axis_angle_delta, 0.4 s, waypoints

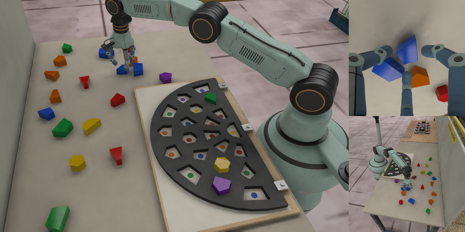R 512 -479 48, 2 -2 -100, 17 -99 2, 52, tips 0 -34 147, 30 17 147, -30 17 147. Base. Camera 576 585 742, -19 -70 -69, -97 24 2

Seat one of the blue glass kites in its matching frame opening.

position: 0.2 -0.1 -0.1; rotation: -0.74 -0.67 0.08 0.4; gripper: 5.3; index: 0.0 0.0 0.0; middle: 0.0 0.0 0.0
base: 0.0 0.0 0.0
